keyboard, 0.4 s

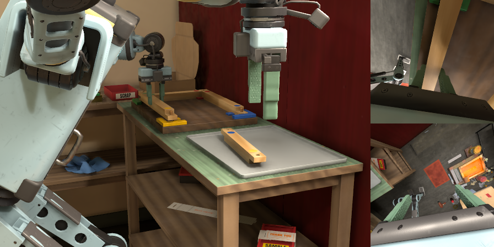R 121 169 776, 0 100 0, 6 0 -100, 110. L -112 362 1725, 0 100 0, 94 0 33, 32. Base. Camera 428, 0 25 97, 100 2 0

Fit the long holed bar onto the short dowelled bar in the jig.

L> f3 w4 x12
